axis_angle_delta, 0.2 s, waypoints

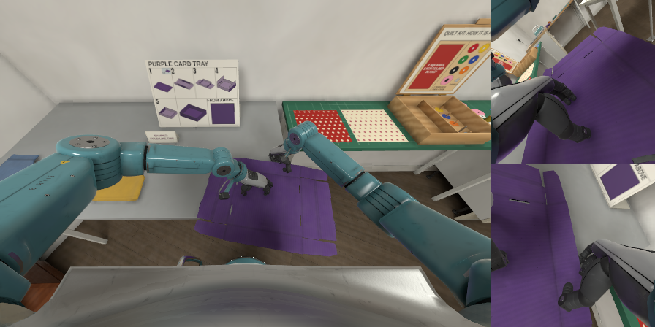R 507 -147 15, -29 -18 -94, 79 51 -34, 26, tips 16 18 106, 16 75 107, 6 43 75. L 394 -38 17, 0 -1 -100, -9 100 -1, 64, tips 16 -7 124, 22 -86 126, 4 -86 125. Base. Head 0 55. Camera 123 0 600, 57 0 -82, 0 -100 0

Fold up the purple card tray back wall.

right position: -0.6 0.1 0.2; rotation: 0.00 -1.00 0.00 0.5; gripper: 2.6; thumb: 0.0 0.0 0.0; index: 0.0 0.0 0.0; middle: 0.0 0.1 0.0
left position: -0.1 0.2 -0.8; rotation: -0.16 0.86 -0.49 0.2; gripper: 6.2; thumb: -0.1 -0.4 0.0; index: 0.0 0.0 -0.1; middle: 0.0 -0.1 0.0
